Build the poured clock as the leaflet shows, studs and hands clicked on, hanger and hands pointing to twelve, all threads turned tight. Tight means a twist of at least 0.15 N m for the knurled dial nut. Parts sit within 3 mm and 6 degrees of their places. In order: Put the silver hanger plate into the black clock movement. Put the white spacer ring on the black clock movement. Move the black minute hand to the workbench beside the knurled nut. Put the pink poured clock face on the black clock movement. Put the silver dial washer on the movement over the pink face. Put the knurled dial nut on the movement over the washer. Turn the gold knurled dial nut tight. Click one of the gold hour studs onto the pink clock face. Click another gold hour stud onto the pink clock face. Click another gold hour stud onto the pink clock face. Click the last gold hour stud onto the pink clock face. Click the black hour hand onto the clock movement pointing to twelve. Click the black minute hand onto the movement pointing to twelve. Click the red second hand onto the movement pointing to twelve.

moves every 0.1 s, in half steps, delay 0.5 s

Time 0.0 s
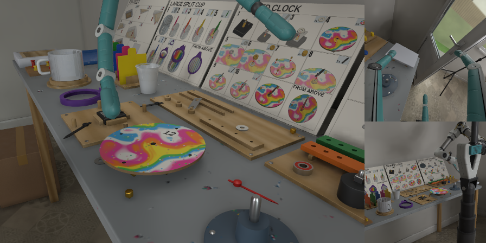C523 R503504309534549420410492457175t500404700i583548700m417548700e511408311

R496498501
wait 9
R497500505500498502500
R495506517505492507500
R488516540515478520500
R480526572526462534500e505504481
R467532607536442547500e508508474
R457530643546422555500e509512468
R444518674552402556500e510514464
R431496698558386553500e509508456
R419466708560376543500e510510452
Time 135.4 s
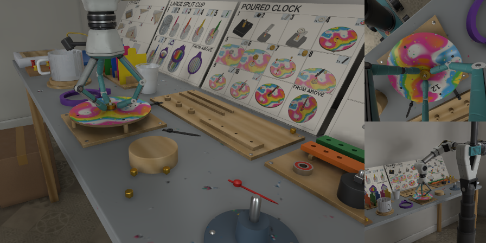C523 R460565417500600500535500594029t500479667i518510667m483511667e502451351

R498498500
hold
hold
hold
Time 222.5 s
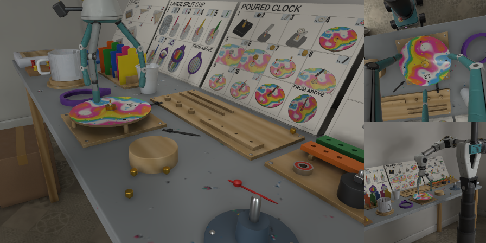C523 R461546417500600500512500599134t500426700i564536700m437536700e504441347

R498544500t500511500i489494500m510494500
R496542501t500512500i489494499m511494499
R496540501t500512491i490494487m511494488
R496536501t500512480i490494477m510494478
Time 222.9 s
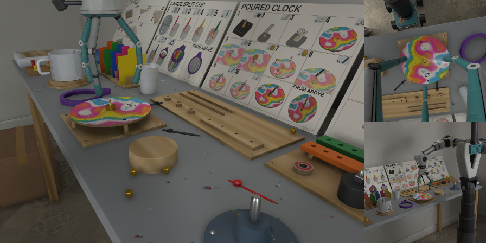C523 R461546417500600500512500599104t500441700i550529699m450529700e504441347

R496534501t500512470i490495472m510495472
R498530500500500498500t500511479i491495482m508495481
R498528500t500511490i492495492m508496491
R498524500t500503497i497498497m503499497
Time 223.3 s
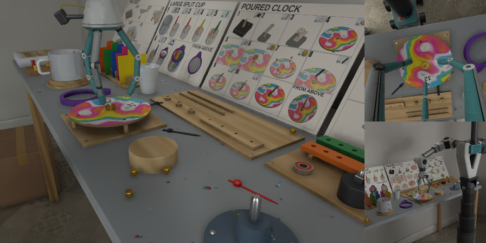C523 R461552417500600500512500599069t500458697i535520695m465520696e504445348

R498522500t500508495i491495495m510495495
R498518500t500502500i498499500m501499500
R498514500t500505499i495497499m505497499
Rt500498503i503502503m497501503
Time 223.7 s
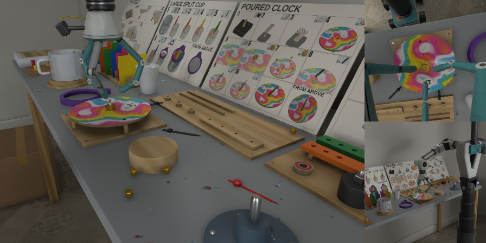C523 R461557417500600500512500599041t500473668i523513668m477513668e503448349

R498504500
hold
hold
hold
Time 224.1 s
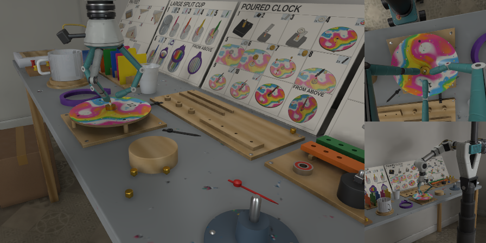C523 R461561417500600500512500599026t500480666i516509666m483510666e503450349

R496506501
R496512501
R496516501
R496516501
R498514498
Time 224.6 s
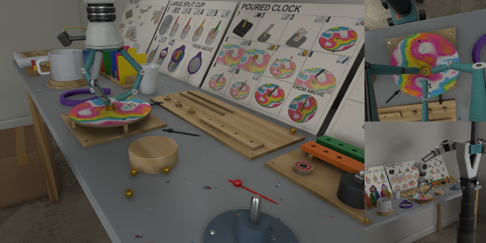C523 R461562417500600500512500599031t500478668i519511667m481511667e503451349

R498512498
R498508500
hold
hold
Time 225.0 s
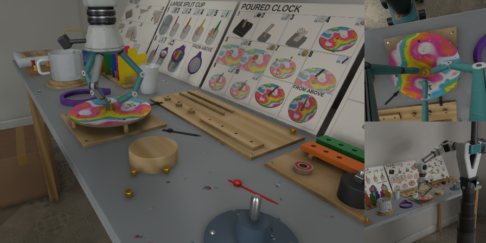C523 R461563417500600500512500599031t500478668i519511667m481511667e502452350

hold
hold
Rt500505500i496497500m504498500
hold
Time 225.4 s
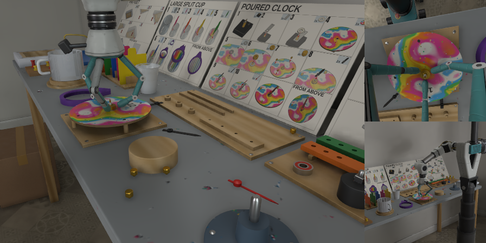C523 R461566417500600500512500599031t500478668i519511667m481511667e502453350

Rt500505500i496497500m504498500
Rt500500499i496498500m504498500
Rt500501499i499500499m501500499
Rt500508495i492496495m508496495
Rt500515491i485492490m515491490
Rt500518489i480488487m520488487
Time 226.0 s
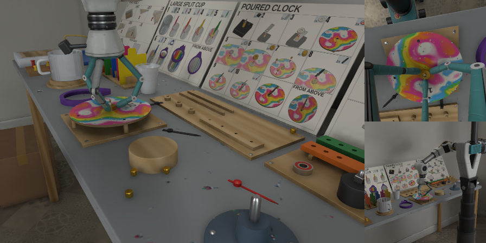C523 R461566417500600500512500599023t500482668i515508667m485509668e502453350

hold
Rt500516491m519488488
R496498501500512500500
R496498501500532500500
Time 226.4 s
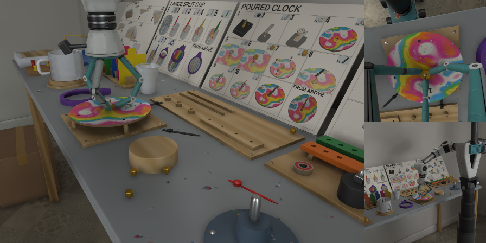C523 R461566417500600500512500599019t500484666i514508667m487508667e502453350

R496498501500554500500
R496498501500566500500
R496498501500572500500
R496498501500574500500
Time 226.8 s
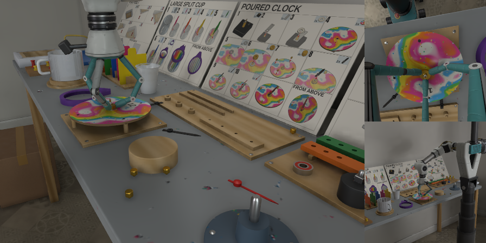C523 R461566417500600500513500599019t500485666i514508666m487508666e502453350

R496498501498576500500
R496498501498576500500
R496498501498576500500
R496498501500576498500t500516492i479490487m517487488
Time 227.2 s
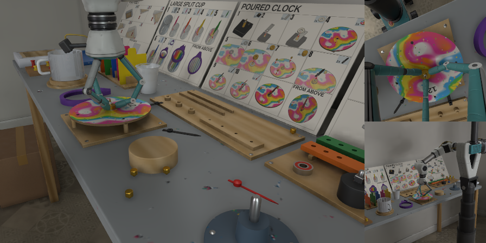C523 R461566417500600500542500591019t500484666i514507666m488509666e502454349

R496498503500564498500
R496498503500544500500
hold
hold
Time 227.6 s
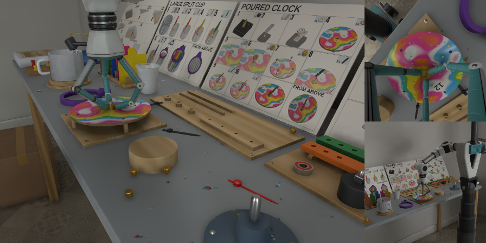C523 R461566417500600500573500568019t500484666i514507666m488509666e502454349

hold
R498498500500498500500
hold
hold
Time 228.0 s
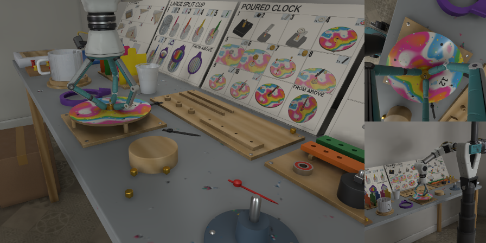C523 R461566417500600500589500546019t500485666i514507666m488509666e502454349

hold
hold
R496498503500514500500t500515492i478491486m516486488
R496498503500530500500
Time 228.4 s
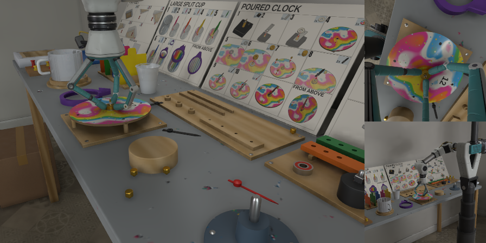C523 R461566417500600501589500545019t500485666i514507666m488509666e503455349

R496498503500542500500
R496498503500548500500
R496498503498550500500
R496498503498550500500
R496498503500550500500
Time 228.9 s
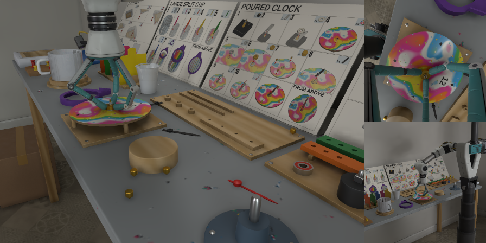C523 R461566417500600501590500543019t500485666i514507666m488509666e503455349

R498498502500548500500
R498496502500536500500
hold
Rm516484488
